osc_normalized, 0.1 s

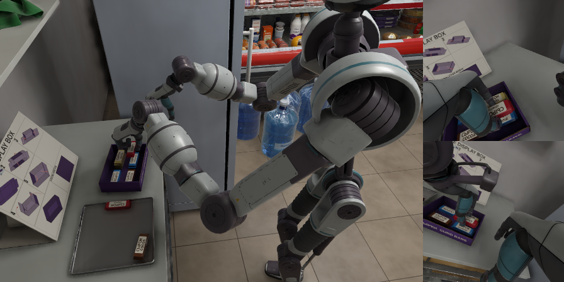R 670 -175 140, -2 10 -99, 100 8 -1, 56, tips 22 6 153, 21 110 155, 9 54 93. L 756 -37 87, -2 -18 -98, -98 -18 5, 13, tips 22 -35 154, 23 -81 155, 9 -54 84. Base. Camera 276 881 948, 12 -75 -65, -99 -15 -1

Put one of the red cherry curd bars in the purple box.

[0.000, 0.000, 0.000, 0.000, 0.000, 0.000, 0.06, 0.000, 0.000, 0.000, 0.000, 0.000, 0.000, 0.000, 0.000, 0.000, -0.001, -0.001, -0.053, 0.000, 0.000, 0.000, 1.00, 0.000, 0.000, 0.000, 0.000, 0.000, 0.000, 0.000, 0.000, 0.000, 0.000, 0.000, 0.000]
